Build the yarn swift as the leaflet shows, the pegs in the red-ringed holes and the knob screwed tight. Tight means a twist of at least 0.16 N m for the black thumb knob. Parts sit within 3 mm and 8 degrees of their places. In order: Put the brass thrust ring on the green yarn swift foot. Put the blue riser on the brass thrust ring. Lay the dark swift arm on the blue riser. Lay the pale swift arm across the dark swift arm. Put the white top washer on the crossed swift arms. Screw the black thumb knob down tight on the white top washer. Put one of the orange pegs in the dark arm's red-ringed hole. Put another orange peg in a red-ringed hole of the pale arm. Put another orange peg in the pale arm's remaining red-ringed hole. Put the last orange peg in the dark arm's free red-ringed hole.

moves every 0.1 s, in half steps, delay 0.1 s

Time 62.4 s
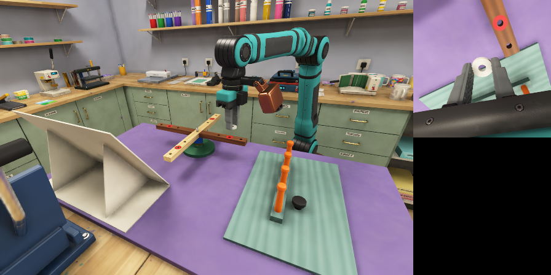C528 R517573402500600500566500575026

R395496598502514501500
R397496597502512501500
R405502593502512501500
R421520577501510502500
R441542557
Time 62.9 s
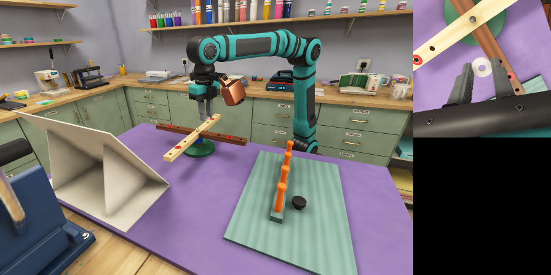C528 R495573423500600500573500569026

R466550534500504500500
R486546516
R497528505500502500500
hold
hold
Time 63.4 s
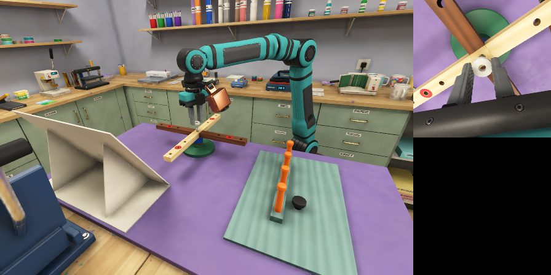C528 R486582430500600500575500566026

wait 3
R504496501
R506496498
hold
R504496499
hold
hold
